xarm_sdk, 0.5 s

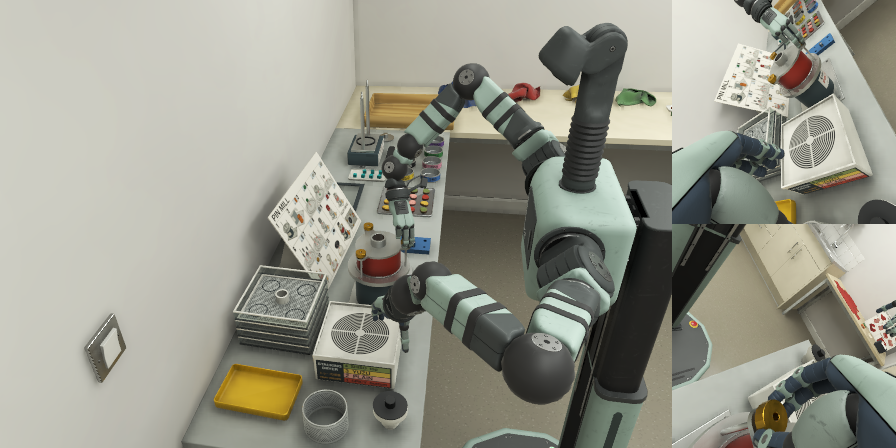R 409 -229 213, 1 1 -100, -33 95 0, 18, tips 12 23 104, 19 55 105, 4 53 105, -9 36 47. L 387 201 294, 0 0 -100, -50 87 0, 81, tips 13 11 103, 18 -89 104, 3 -90 105, -11 -90 102. Base. Camera 290 1048 1118, 20 -81 -55, -98 -20 -5
right.set_servo_cartesian([409.4, -229.3, 212.7, 179.8, 0.7, -161.0])
right.set_gripper_position(195)
right.move_thumb(12.4, 22.7, 104.1)
right.move_index(19.4, 54.8, 104.6)
right.move_middle(4.2, 52.7, 104.6)
right.move_ring(-9.1, 36.0, 46.7)
left.set_servo_cartesian([386.9, 200.9, 293.6, 179.9, 0.1, -150.3])
left.set_gripper_position(850)
left.move_thumb(12.9, 11.0, 103.1)
left.move_index(17.7, -89.2, 104.2)
left.move_middle(2.9, -89.9, 104.9)
left.move_ring(-11.0, -90.0, 101.8)
base.move(0.0, 0.0, 0.0)

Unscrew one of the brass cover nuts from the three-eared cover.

right.set_servo_cartesian([408.5, -228.7, 213.7, 179.8, 0.2, -119.7])
right.set_gripper_position(38)
right.move_thumb(13.7, 39.5, 98.8)
right.move_index(18.4, 46.0, 101.9)
right.move_middle(4.3, 44.9, 101.6)
right.move_ring(-9.1, 36.0, 46.6)
left.set_servo_cartesian([386.9, 201.9, 293.5, 180.0, 0.1, -150.3])
left.move_thumb(13.0, 10.3, 103.3)
left.move_index(17.7, -89.6, 103.9)
left.move_middle(3.0, -90.1, 104.9)
left.move_ring(-10.9, -90.2, 101.8)
base.move(-0.1, -0.3, 0.0)
